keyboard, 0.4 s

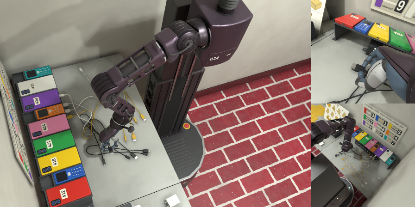R -29 1380 608, 16 91 -39, -92 0 -38, 6, tips 15 26 90, 15 50 92, 5 38 53, -9 35 47, -18 35 43. Base. Camera 1450, 11 84 53, 99 -12 0

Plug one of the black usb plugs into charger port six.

> x6 B 1 0 -0.3
